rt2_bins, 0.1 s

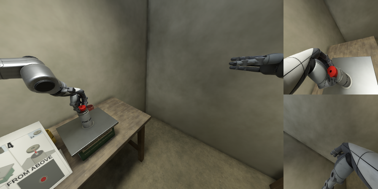R 507 -414 1230, 67 73 -11, 72 -68 -13, 104, tips 9 -10 133, 25 112 135, 7 113 135, -11 113 131. L 584 290 983, 1 1 -100, -100 8 -1, 35, tips 14 -25 134, 25 -75 136, 7 -77 135, -11 -71 131. Base. Camera 144 -7 1302, 87 -7 -50, -8 -100 0

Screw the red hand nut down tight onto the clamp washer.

0 128 128 128 128 128 128 0 128 128 128 128 128 128 128 128 128 128 128 128 128 128 128 129 129 128 168 128 128 128 128 127 129 128 128 128 128 127 128 128 128 128
